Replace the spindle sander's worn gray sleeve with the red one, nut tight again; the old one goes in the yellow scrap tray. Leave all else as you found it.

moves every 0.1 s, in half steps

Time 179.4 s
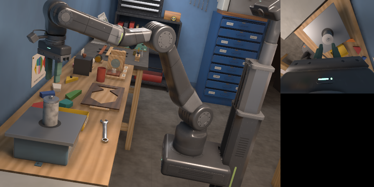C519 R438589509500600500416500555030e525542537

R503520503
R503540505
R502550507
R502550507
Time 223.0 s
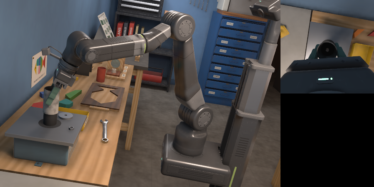C519 R435609509460591492479500598052e542531544

hold
hold
hold
R504492501
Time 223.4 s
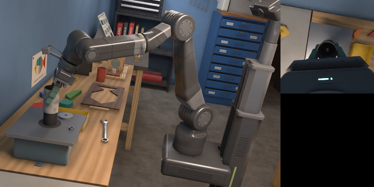C519 R435608509460591492479500598052e542531544

R506494502
R506492502
R506490502
hold
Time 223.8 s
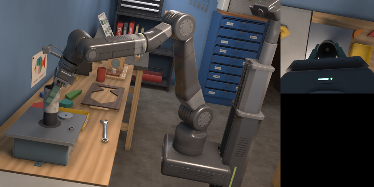C519 R435607509460591492479500598052e543530544

hold
hold
hold
R504488501
R504480501
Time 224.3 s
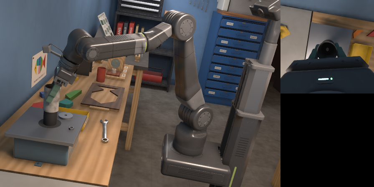C519 R435607509460591492479500598052e543530544

R506472502
R506470502
R504480501
hold
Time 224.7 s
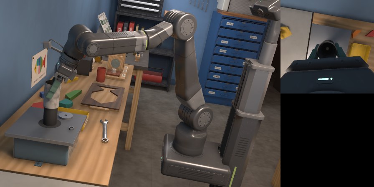C519 R435603509460591492479500598052e544530545

hold
hold
R504490501
R503482503
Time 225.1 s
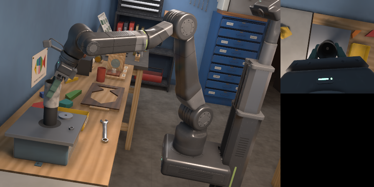C519 R435602509460591492479500598052e544530545

R505474504
R504470501
R504470501
R504470501
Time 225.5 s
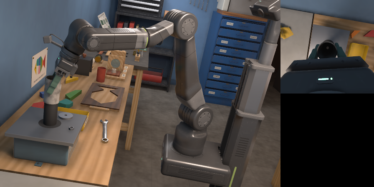C519 R435598509460591492479500598052e544529545

R503470503
R501482502
R499490502500500500504
hold
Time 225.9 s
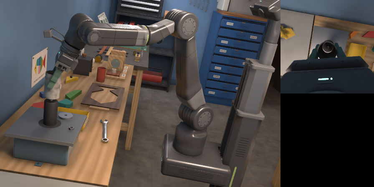C519 R435594509460591492479500598051e545529545

R503498503
hold
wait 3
R504474507
R505454520
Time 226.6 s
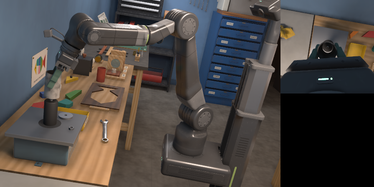C519 R435592509460591492479500598050e545529546

R510462555500502500500
R513490591
R514512609500508500500
R516522610501516498500
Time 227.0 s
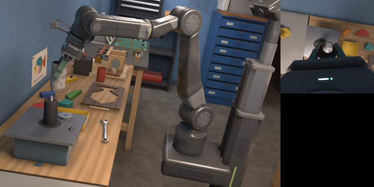C519 R437589525460591492482500598050e550525553

R516528608501522498500
R516530608501524498500
R516532610501526498500
R516534608501528498500
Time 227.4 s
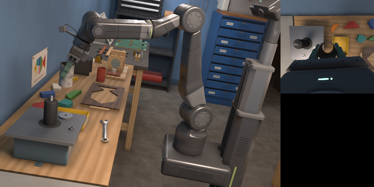C519 R440596548460592499499500600050e554523559

R516544602501526498500
R513558591501522498500
R510578569501516498500
R506594545501512498500
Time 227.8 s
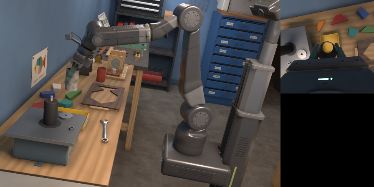C519 R443608567462592505515501599050e552524563

R504602522
R504600507
R502582499
R502558499
